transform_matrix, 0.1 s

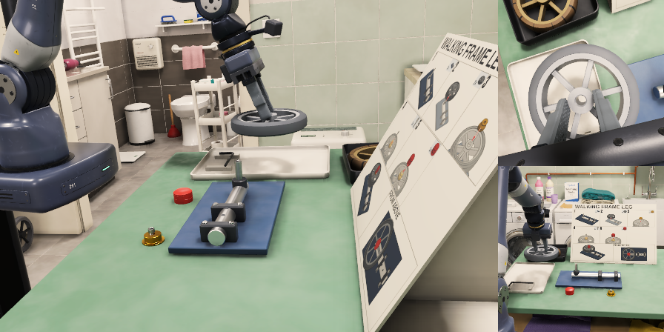R 585 68 983, 35 6 -94, 16 -99 0, 33. Base. Camera 869 -825 1170, -33 89 -30, 94 32 -7
matrix: 0.924 0.164 0.347 0.585 0.152 -0.986 0.061 0.068 0.352 -0.004 -0.936 0.983; gripper: 0.033
base: 0.000 0.000 0.000

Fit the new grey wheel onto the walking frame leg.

matrix: 0.920 0.164 0.357 0.582 0.151 -0.986 0.063 0.015 0.362 -0.004 -0.932 0.982; gripper: 0.001
